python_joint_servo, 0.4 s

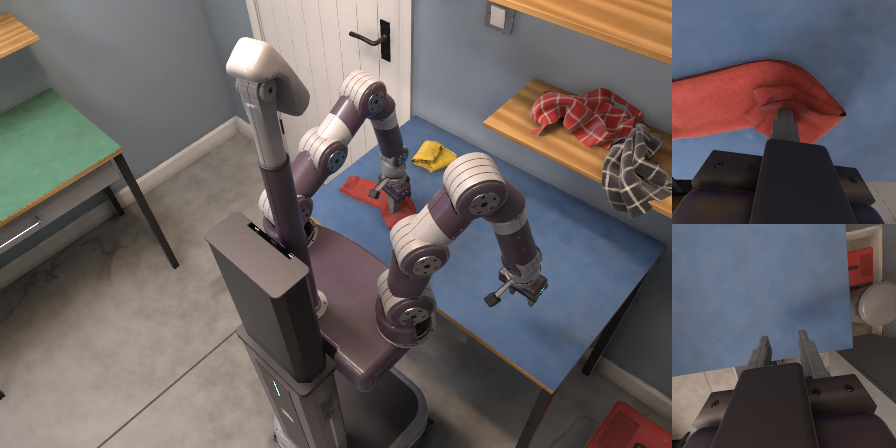R joints 34 9 14 138 -113 -10 81, 328 -324 912, 31 -1 -95, -1 -100 0, 40. L joints -4 55 -11 122 1 14 -7, 423 164 780, -1 0 -100, -17 -99 0, 0. Torso joints 656. Base. Camera -427 -601 2066, 41 51 -76, 71 -70 -9
right.servo_j([0.593, 0.152, 0.244, 2.409, -1.973, -0.182, 1.416])
right.gripper.move(0.040)
left.servo_j([-0.064, 0.965, -0.190, 2.129, 0.015, 0.243, -0.123])
left.gripper.move(0.000)
torso.move(0.656)
base.move(0.000, 0.000, 0.000)

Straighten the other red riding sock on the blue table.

right.servo_j([0.593, 0.154, 0.241, 2.410, -1.975, -0.182, 1.418])
left.servo_j([-0.076, 0.984, -0.199, 2.085, 0.017, 0.273, -0.113])
